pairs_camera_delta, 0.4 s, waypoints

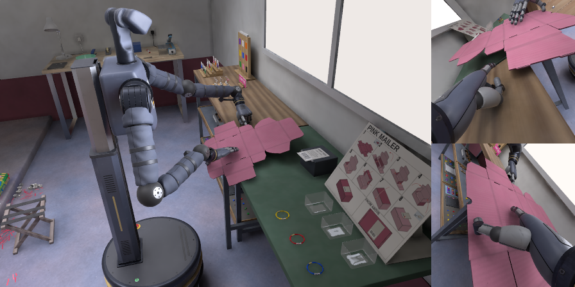R 43 109 1583, 39 73 57, 39 -69 61, 91, tips 89 42 91, 27 144 97, 3 152 103, -18 145 97, -39 124 84. L 159 -90 1921, 11 95 30, -30 -26 92, 0, tips 28 -78 86, 27 -143 97, 5 -40 64, -9 -38 58, -21 -38 54. Base. Camera 1601, -6 -88 -47

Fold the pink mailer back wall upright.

R: position x=+1 y=+3 z=+0 rotation rx=-0.3 ry=+0.0 rz=+0.0 grip=-2 thumb thumb_x=-1 thumb_y=+1 thumb_z=+1 index index_x=+0 index_y=+1 index_z=-1 middle middle_x=+1 middle_y=-3 middle_z=+3 ring ring_x=+0 ring_y=+0 ring_z=+0 little little_x=+0 little_y=+0 little_z=+0 | L: position x=+15 y=+31 z=-51 rotation rx=+0.2 ry=+2.9 rz=+1.6 thumb thumb_x=+5 thumb_y=-10 thumb_z=-17 index index_x=+0 index_y=+0 index_z=+0 middle middle_x=+0 middle_y=+0 middle_z=+0 ring ring_x=+0 ring_y=+0 ring_z=+0 little little_x=+0 little_y=+0 little_z=+0 | base forward=+0 left=+0 turn_left=+0.0
